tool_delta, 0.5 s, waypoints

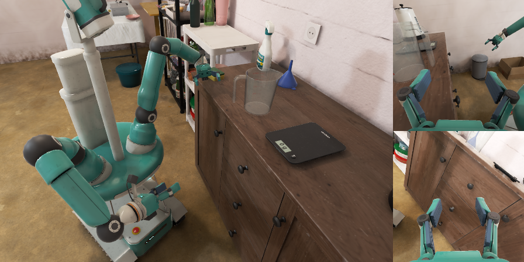R -95 662 548, 62 18 76, 71 -53 -45, 63. L 55 524 1076, 18 7 -98, -98 13 -17, 96. Camera 1111, 0 61 79, 100 0 0

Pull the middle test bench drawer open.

R355453627500475478500 L500500500
